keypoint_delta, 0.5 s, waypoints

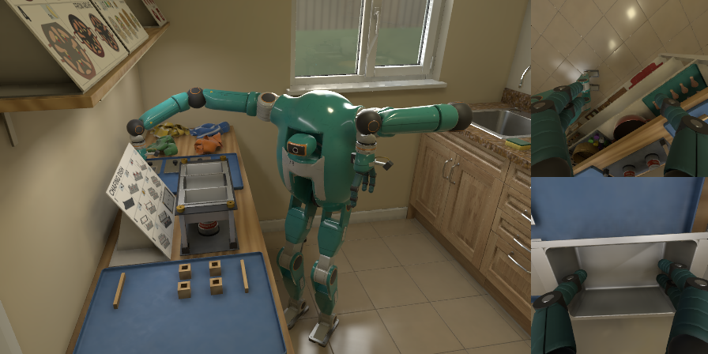R -548 731 1519, 0 100 -1, 15 -1 -99, 100, tips 0 -56 148, 12 61 146, -12 61 147. L 293 572 1052, 0 100 -1, -57 -1 -82, 100, tips 0 59 145, 12 -58 147, -12 -58 147. Base. Camera 775, -1 43 90, 100 1 0

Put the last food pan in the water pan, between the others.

R517422500490501524512500476t500486496i500512496m500512496 L500500500498500496503500504t500500500i500500500m500500500 B500500500
